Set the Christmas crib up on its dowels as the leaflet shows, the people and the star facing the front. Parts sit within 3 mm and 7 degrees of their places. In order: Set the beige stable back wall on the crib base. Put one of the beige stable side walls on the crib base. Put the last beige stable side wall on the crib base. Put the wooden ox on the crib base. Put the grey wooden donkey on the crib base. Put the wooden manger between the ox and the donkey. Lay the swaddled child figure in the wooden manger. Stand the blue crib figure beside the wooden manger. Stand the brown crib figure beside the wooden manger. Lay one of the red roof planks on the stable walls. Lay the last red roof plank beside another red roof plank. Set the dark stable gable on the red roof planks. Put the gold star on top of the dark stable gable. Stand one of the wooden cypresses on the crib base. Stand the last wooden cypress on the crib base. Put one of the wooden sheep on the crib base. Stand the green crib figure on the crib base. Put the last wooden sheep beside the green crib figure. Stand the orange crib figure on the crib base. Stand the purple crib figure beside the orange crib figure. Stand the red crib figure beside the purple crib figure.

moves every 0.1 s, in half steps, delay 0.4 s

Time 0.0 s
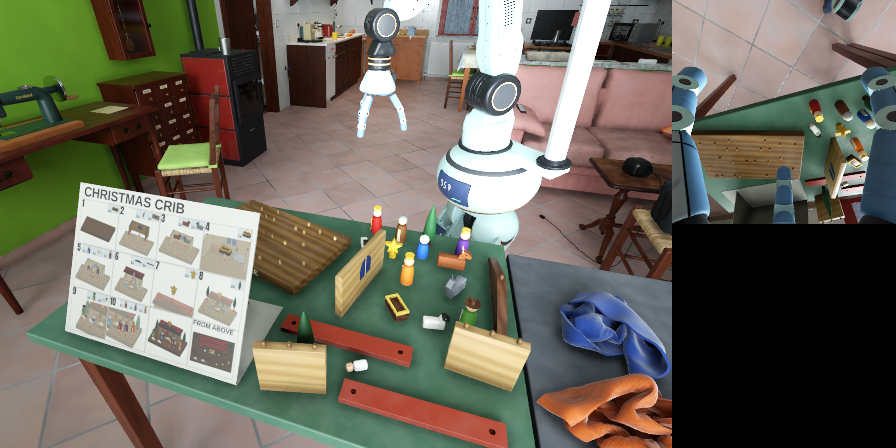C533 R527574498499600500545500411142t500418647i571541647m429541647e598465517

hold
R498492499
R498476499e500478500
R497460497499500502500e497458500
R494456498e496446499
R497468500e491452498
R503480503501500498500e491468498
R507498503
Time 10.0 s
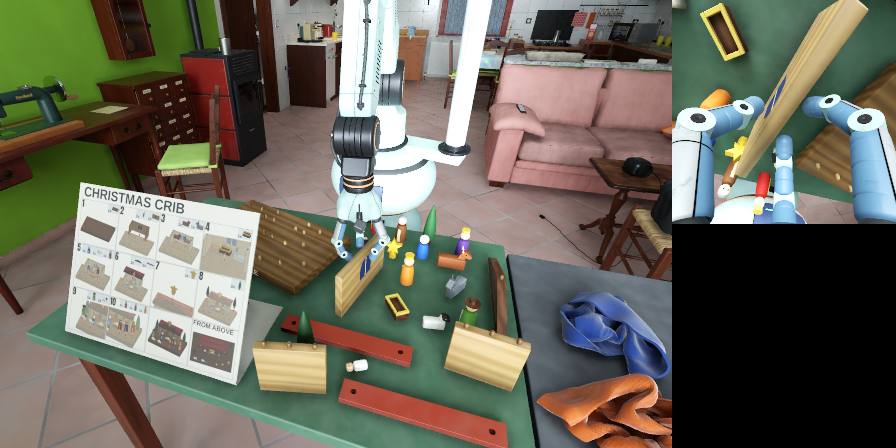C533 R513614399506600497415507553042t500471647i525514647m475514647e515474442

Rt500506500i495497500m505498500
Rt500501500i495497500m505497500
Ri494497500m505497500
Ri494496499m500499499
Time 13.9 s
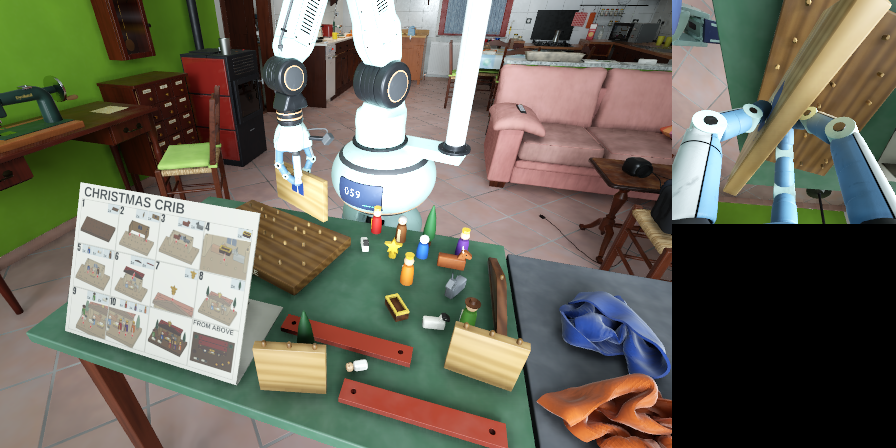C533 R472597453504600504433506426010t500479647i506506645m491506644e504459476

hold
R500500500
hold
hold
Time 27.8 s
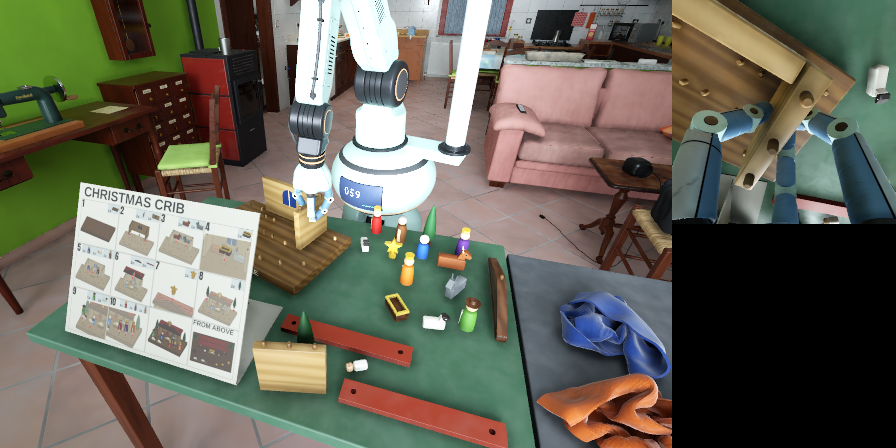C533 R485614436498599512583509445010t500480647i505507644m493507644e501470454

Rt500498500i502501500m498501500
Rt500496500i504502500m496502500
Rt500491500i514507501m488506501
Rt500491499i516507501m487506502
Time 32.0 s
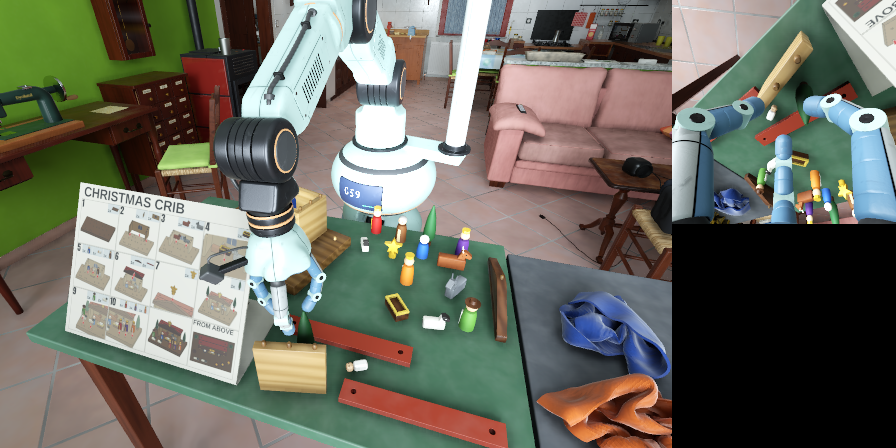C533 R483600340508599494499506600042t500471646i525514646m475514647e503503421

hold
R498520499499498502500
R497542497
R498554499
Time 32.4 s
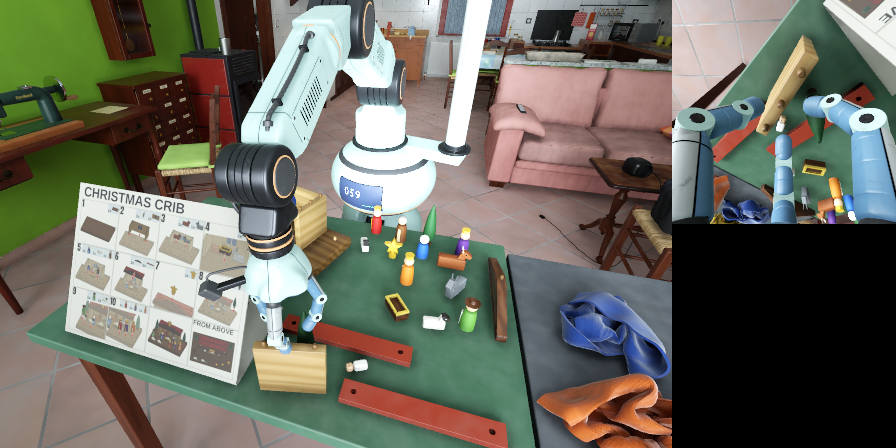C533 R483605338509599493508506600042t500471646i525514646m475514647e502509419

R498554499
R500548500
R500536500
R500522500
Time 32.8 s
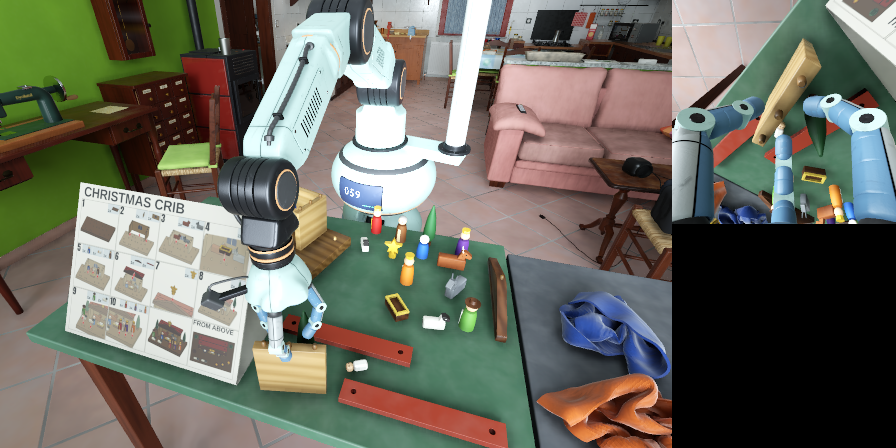C533 R483611338508599493507507600042t500471646i525514646m475514647e501511418

hold
hold
Rt500504500i496498500m504498500
hold
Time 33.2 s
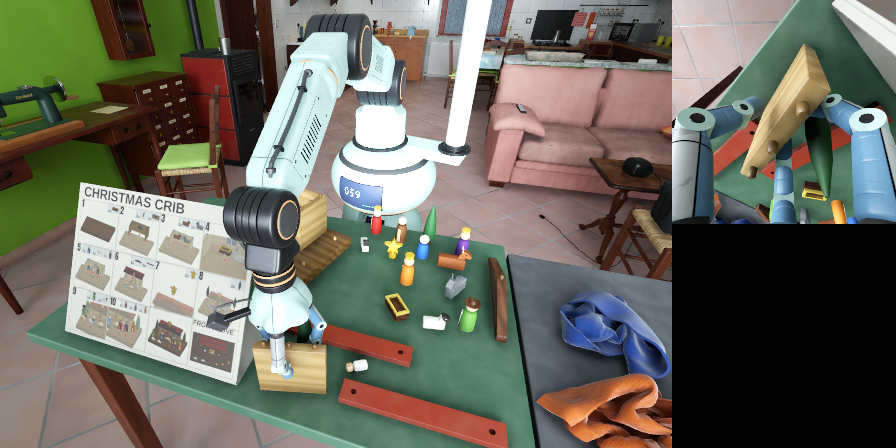C533 R483620338508599493507507600042t500471646i525514646m475514647e501517416

Rt500504500i496498500m504498500
Rt500504500i496498500m504498500
Rt500504500i496498500m504498500
Rt500504500i496498500m504497500
Rt500504500i496498500m504497500
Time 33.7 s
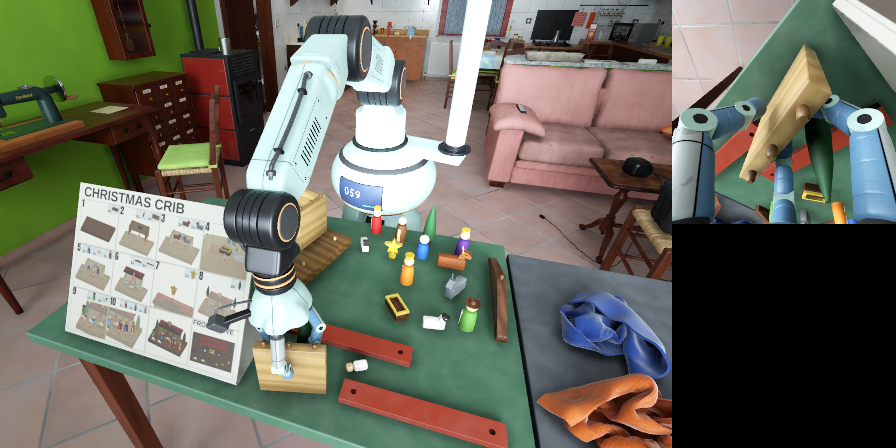C533 R482620338508599492507507600035t500474646i523513646m478512647e501517416

Rt500504500i496498500m504497500
Rt500499500i496498500m502499500
Ri496497500m500500499
Ri496497500
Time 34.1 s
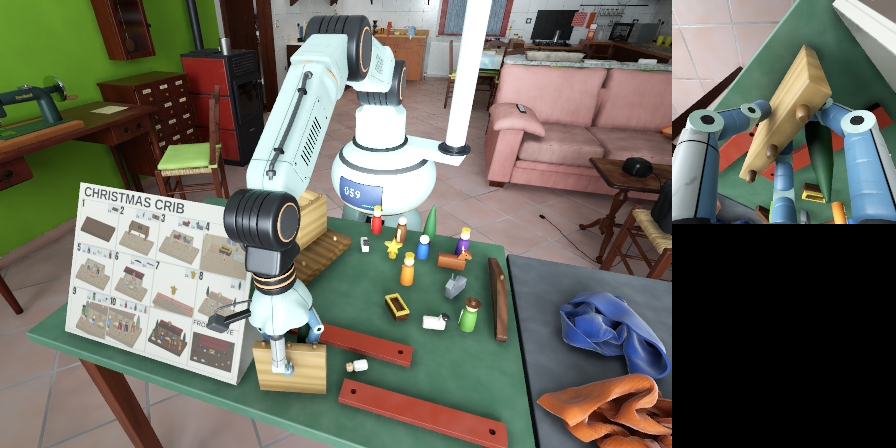C533 R482620338508599492507507600027t500479646i519511646m482510647e501517416

Ri496497500m499500500
Ri495497500
Rt500503499i497498498m503498499
Rt500508497i493495495m508495496
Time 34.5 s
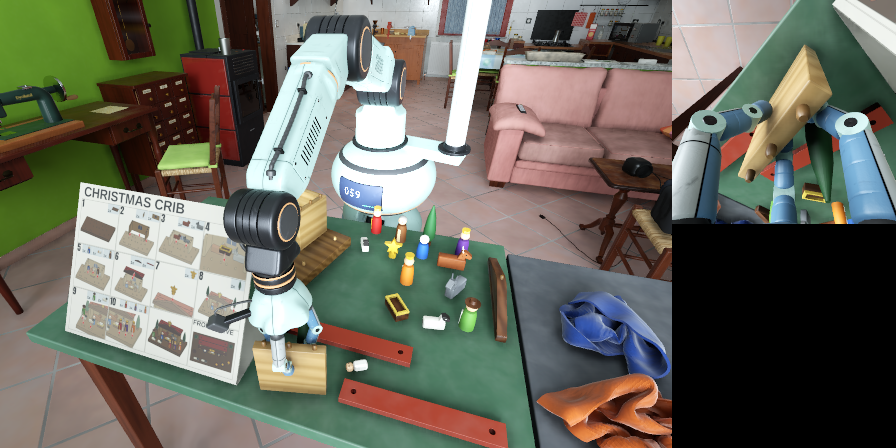C533 R482620338508599492507507600022t500478647i515509647m485509647e501517416

Rt500512495i490492492m513493493
Rt500512495
Rt500512495i493492495m505494497
Ri495492497m501495499
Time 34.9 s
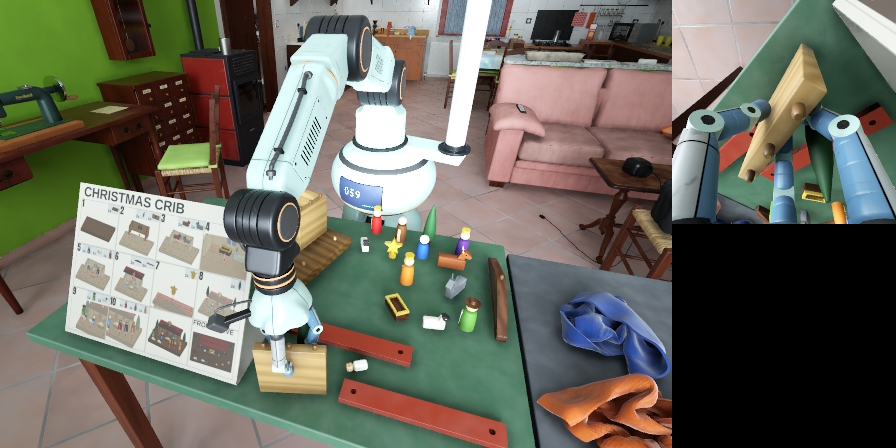C533 R482620338508599492507507600020t500478647i511507647m484509647e501517416

Ri496491497m501494499
Rt500510496i493492495m506494497
R500496500
R500478500
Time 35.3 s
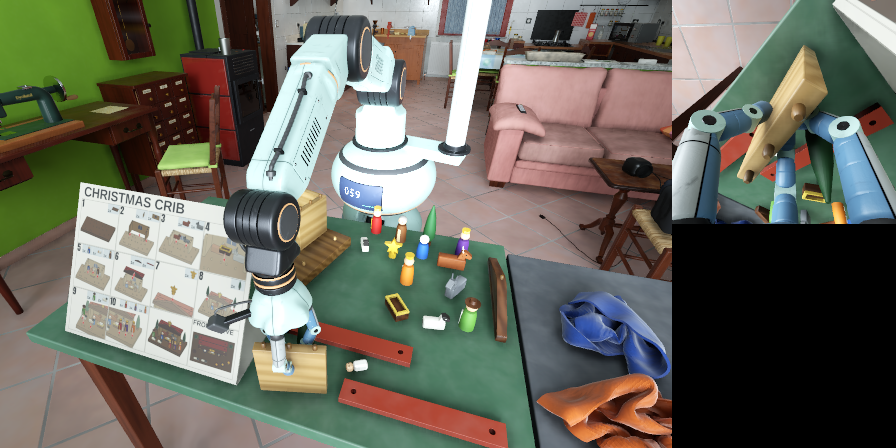C533 R482620338508599492507507600011t500480646i506507644m492507643e501517416

R499454502
R499428502
R499408504
R497388507
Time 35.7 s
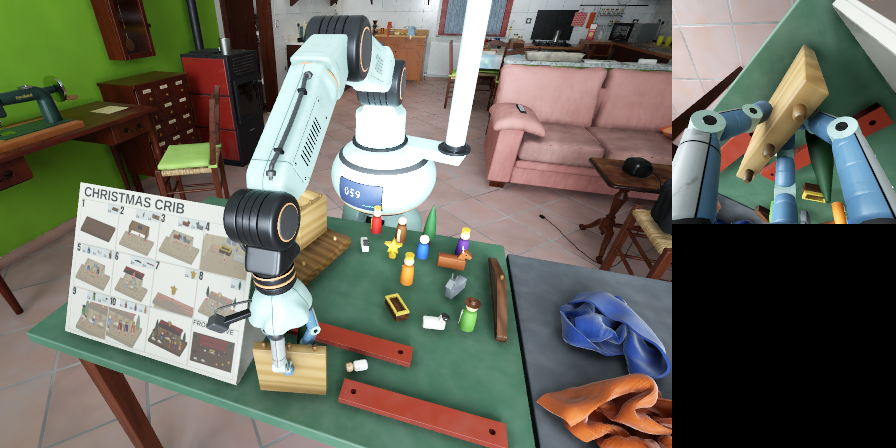C533 R482620338508599492507507600010t500479646i506506644m493507644e501517416

R494376513
R490370522
R483368530
R479374542
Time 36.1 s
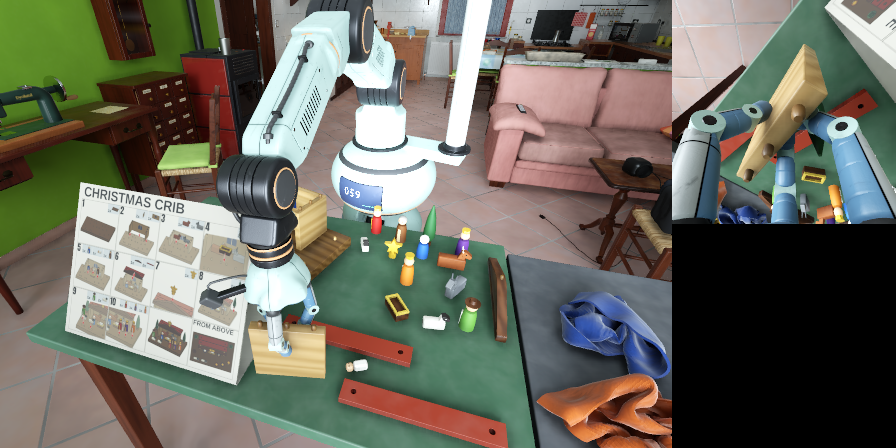C533 R482606338508599492507507599010t500479646i506506644m493506644e502509419

R473380553500498500500
R466388568500494500500
R461404581503490500500
R452420592506486499500
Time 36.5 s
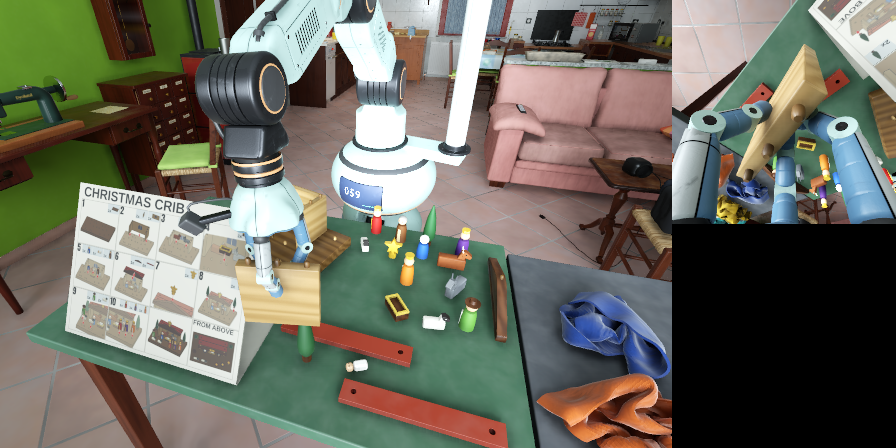C533 R480579343508599492507508599010t500479646i506506644m493506644e503494427

R446434603506480499500
R444454609507476501500
R440468613510474500500
R436478615514472498500
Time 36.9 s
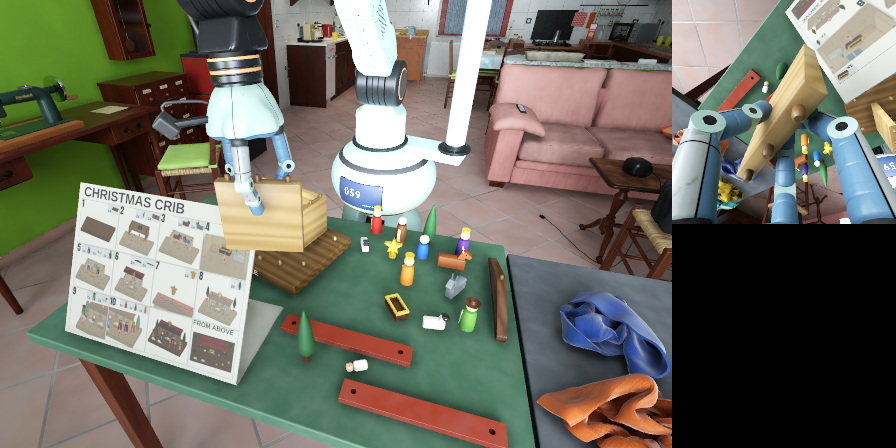C533 R473555357508599492503508600010t500479646i506506644m493506644e502479441

R433486616514470498500
R430492616512468497500
R432496614511468496500
R427494616508466496500
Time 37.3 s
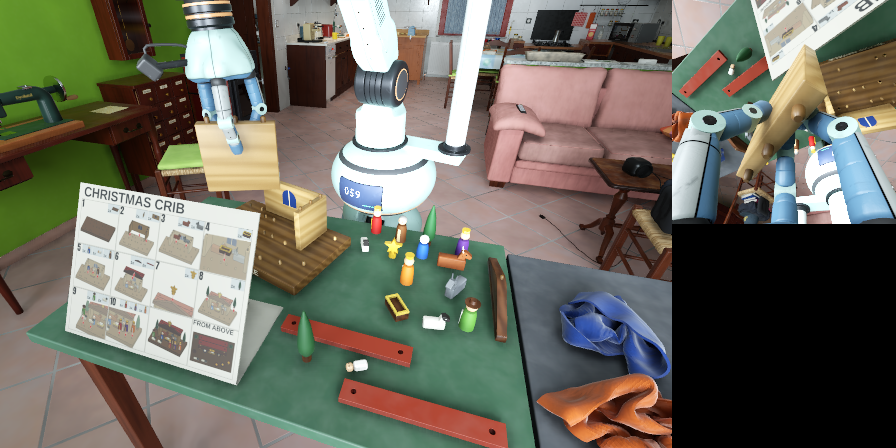C533 R461544380509600498486503599010t500479646i506506644m493506644e501469455

R426494615505466497500
R424492614500468497500
R422494614495468496500
R426502612491470495500
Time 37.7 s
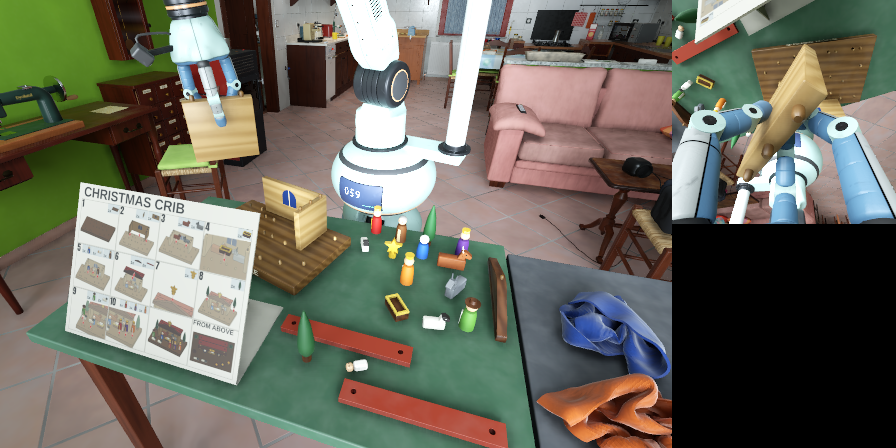C533 R447541405510599508464496593010t500479646i506506644m493506644e498465464

R431514611490470497500
R442532605491472498500
R460552591493476499500
R483580576494478501500
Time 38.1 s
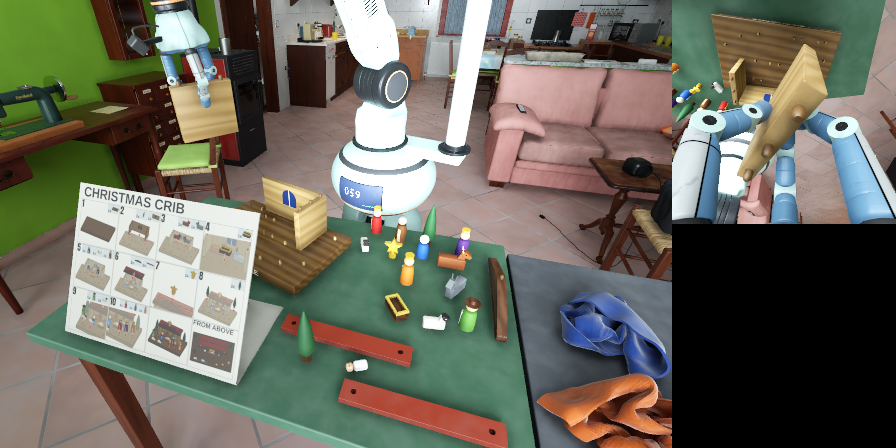C533 R430540430510599510443498582010t500479646i506506644m493506644e494463473

R504602565496478499500
R521616550497480500500
R532622541497484500500
R541624533500490500500
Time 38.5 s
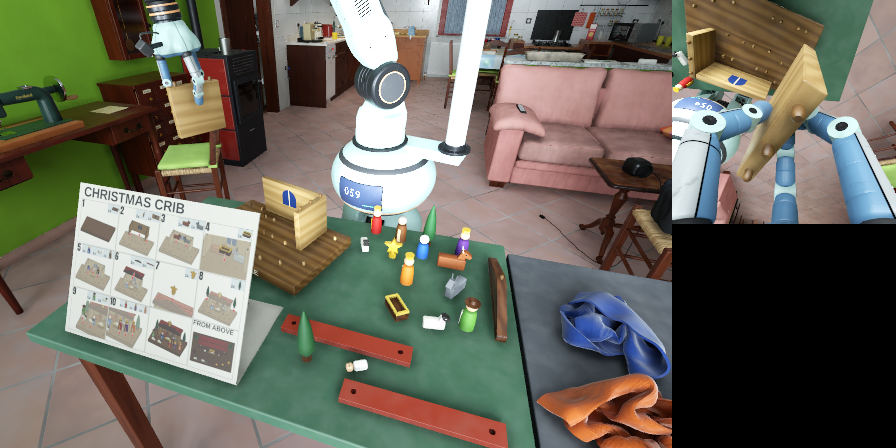C533 R418546452511599505427505569010t500479646i506506644m493506644e490463480

R543620527
R542614521
R540602517
R534588512
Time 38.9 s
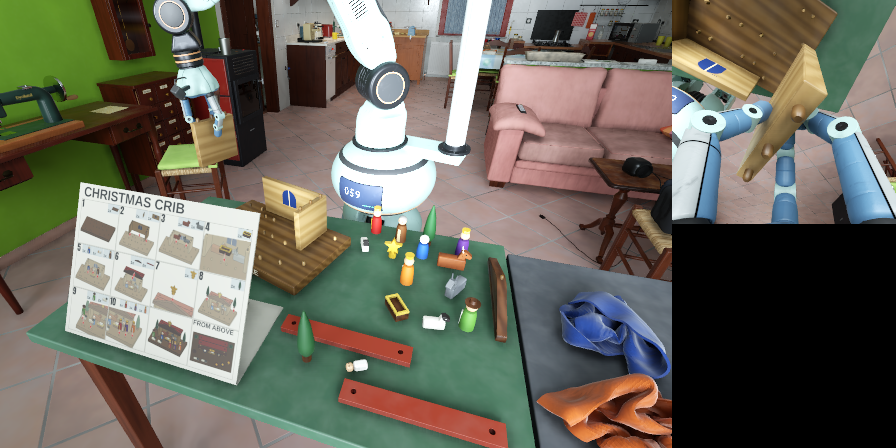C533 R422571464511599503418507557010t500479646i506506644m493506644e487465482

R527570508
R516550505
R507538501
R503520500
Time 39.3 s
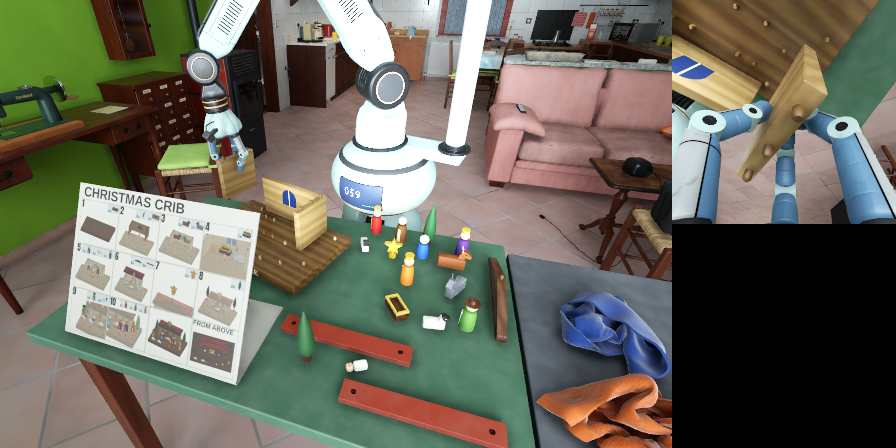C533 R430596469511599504417507556010t500479646i506506644m493506644e480469480

R500506500
hold
hold
R504500498498500499500
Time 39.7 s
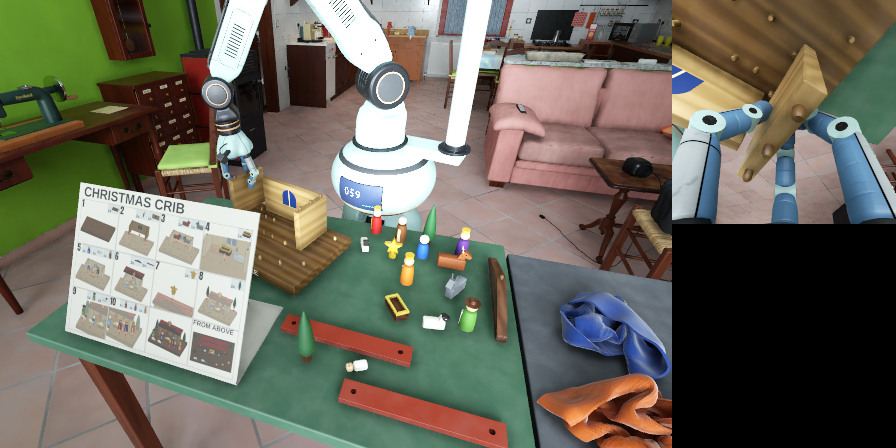C533 R434608470511599504417507556010t500479646i506506644m493506644e474474478

R507502495
R507502495
R507502495500500497500
R504504495
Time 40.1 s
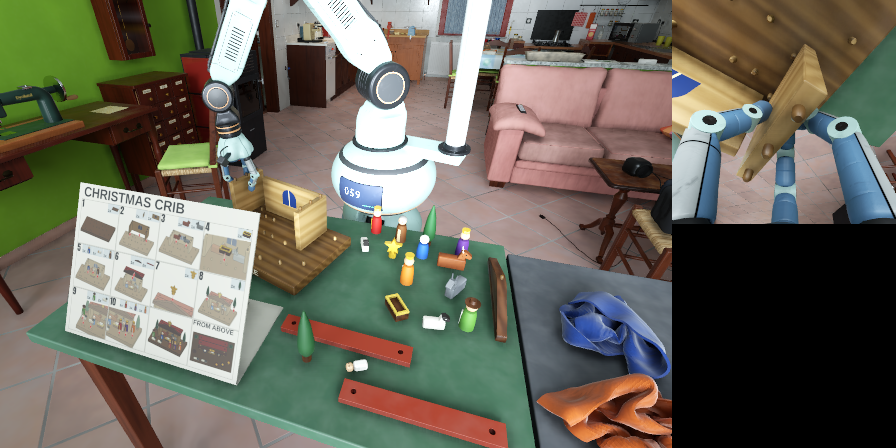C533 R434609470511599504417507556010t500479646i506506644m493506644e473474478

R501506498
R500506500
R500506500
R500508500
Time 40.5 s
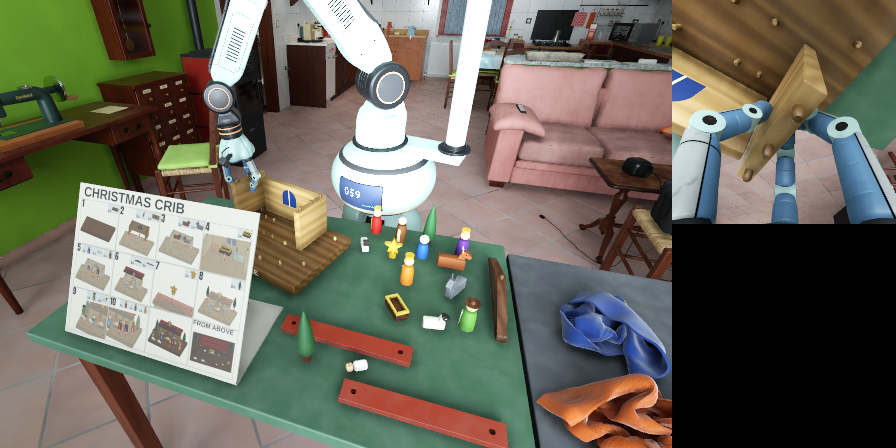C533 R436610469512599503418508556010t500479646i506506644m493506644e473474478

R500508500
R500508500
R500508500
hold
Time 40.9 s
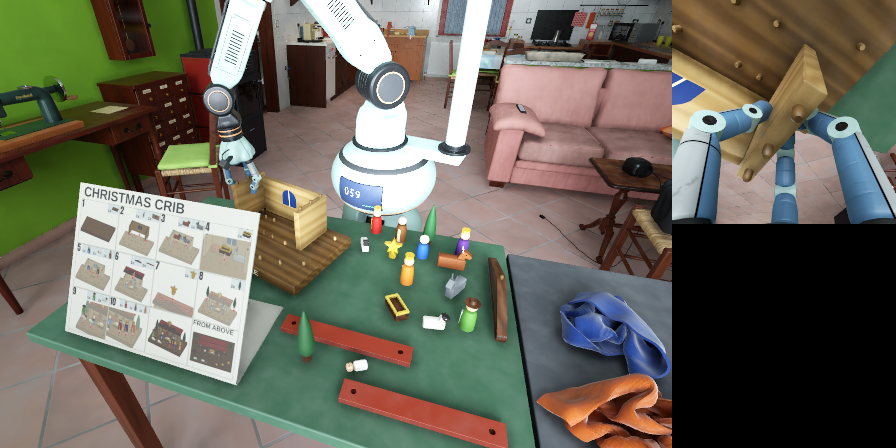C533 R436611469512599503418509556010t500479646i506506644m493506644e472475477

hold
hold
R500500500t500506498i497496498m503497498
Rt500501500i499500500m501500500
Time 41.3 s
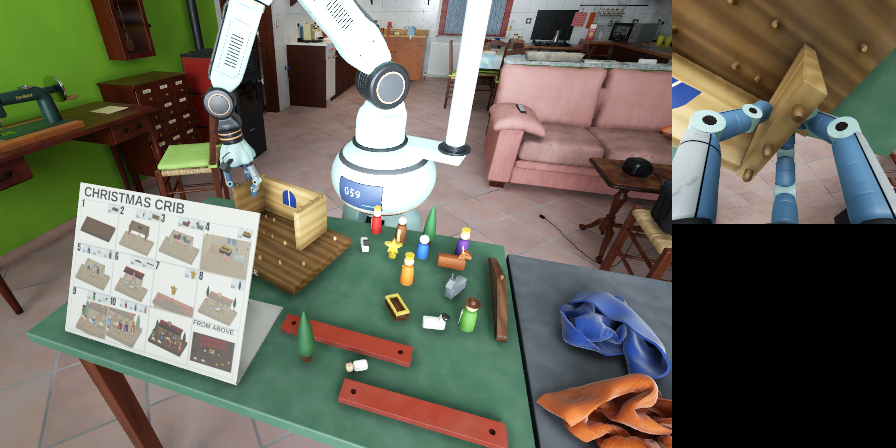C533 R436613469512599503418509556010t500479646i506506644m493506644e471476477

Rt500498500i502501500m498501500
Rt500496500i504502500m496502500
Rt500491500i515507501m488506501
Rt500491499i517507501m487506502
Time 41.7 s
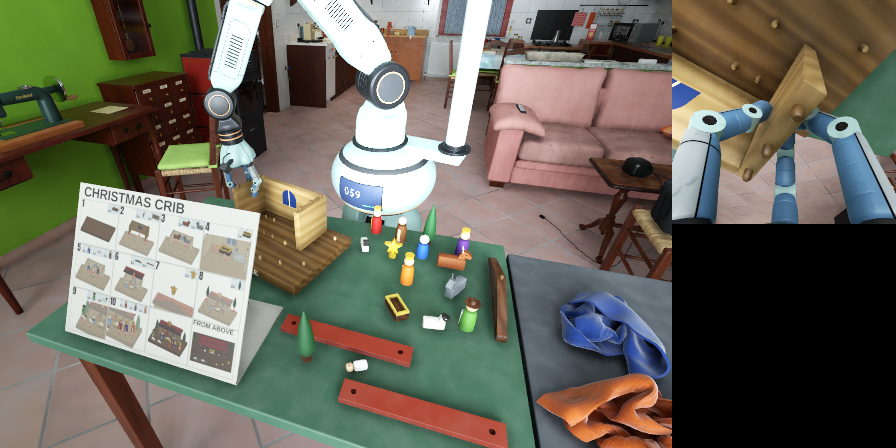C533 R436613469512599503418509556011t500478647i506507644m493507644e471476477

Rt500497499i513505501m489505502
Rt500502500i506502502m493502502
Ri502500501m496501501
Ri501500501
hold
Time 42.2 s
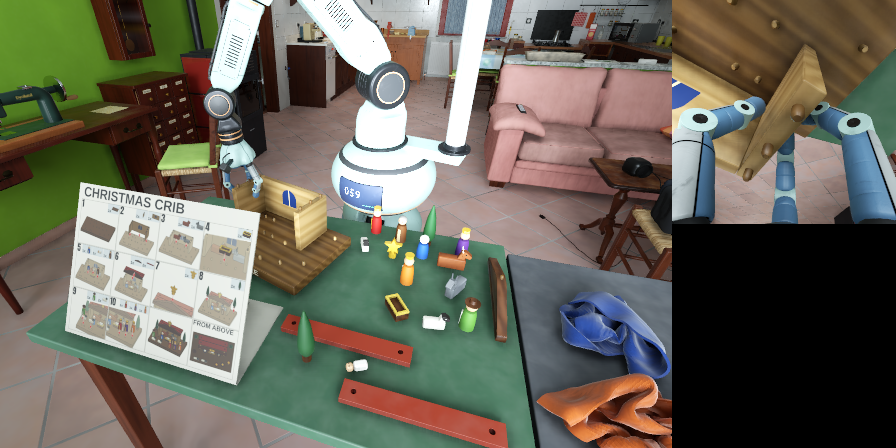C533 R436613469512599503418509556032t500470647i517512645m483512645e471476477

hold
R500476500t500495500i505503500m495503500
R500450500
R500424500i504502500m496502500
R503408497500494500500
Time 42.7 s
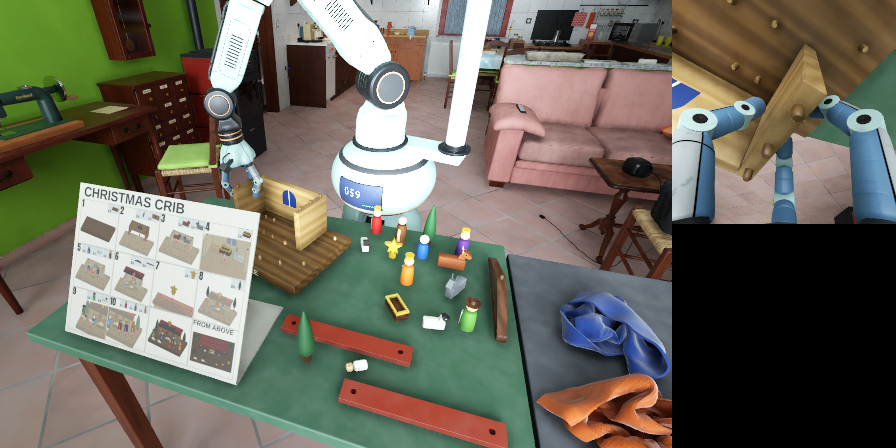C533 R436613469512599503418509556039t500472647i524514647m476514646e471476477

R512396489497472503500
R526394477495450503500
R544416461493440502500
R560442448495432503500
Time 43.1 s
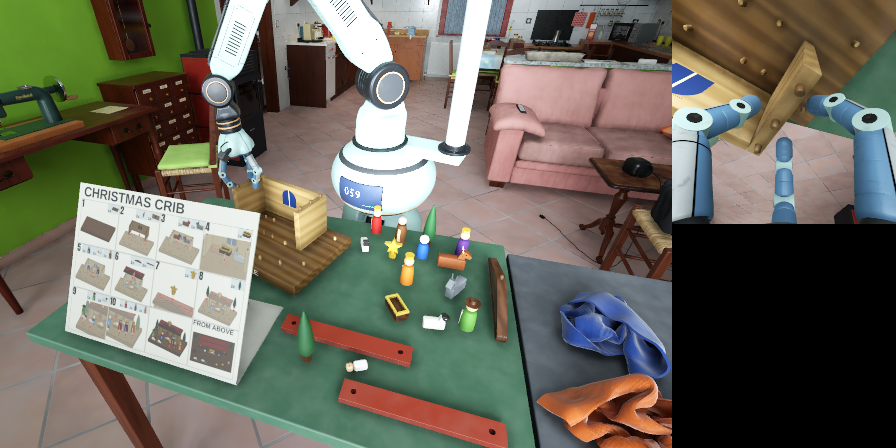C533 R436603469512599503418508556049t500467647i528516647m472516647e477471479

R574474436495420503500
R588498425495408503500
R593518426496400505500
R591530432496396505500
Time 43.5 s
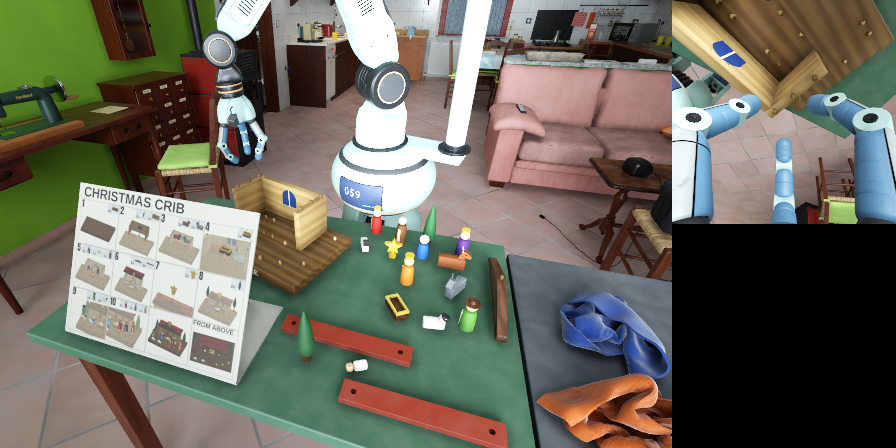C533 R441582464508600503404507527050t500467647i528516647m472516647e496460482

R586534438497396503500
R587536442500394503500
R587536446502394504500
R587534452505394504500
